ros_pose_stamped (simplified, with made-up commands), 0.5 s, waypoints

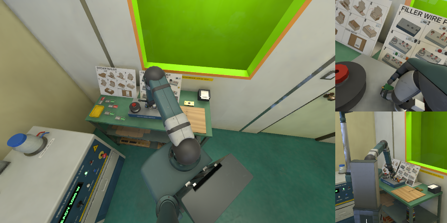R 657 -75 943, 20 36 -91, 75 -66 -9, 10, tips 15 29 124, 15 63 126, 6 44 64. Base. Head -35 56. Camera -2 132 1797, 46 -32 -83, -57 -82 0
pose: {position: {x: 0.6569, y: -0.0753, z: 0.9432}, orientation: {x: -0.895, y: -0.395, z: -0.166, w: 0.125}}
gripper: {position: 0.0101}
thumb: {thumb_x: 0.0152, thumb_y: 0.0287, thumb_z: 0.1244}
index: {index_x: 0.0151, index_y: 0.0635, index_z: 0.1260}
middle: {middle_x: 0.0065, middle_y: 0.0442, middle_z: 0.0645}
base: {forward: 0.0000, left: 0.0000, turn_left: 0.000}
head: {pan: -0.609, tilt: 0.976}

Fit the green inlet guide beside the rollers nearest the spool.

pose: {position: {x: 0.6570, y: -0.0753, z: 0.9641}, orientation: {x: -0.895, y: -0.395, z: -0.165, w: 0.125}}
gripper: {position: 0.0134}
thumb: {thumb_x: 0.0152, thumb_y: 0.0267, thumb_z: 0.1244}
index: {index_x: 0.0151, index_y: 0.0665, index_z: 0.1250}
middle: {middle_x: 0.0065, middle_y: 0.0443, middle_z: 0.0727}
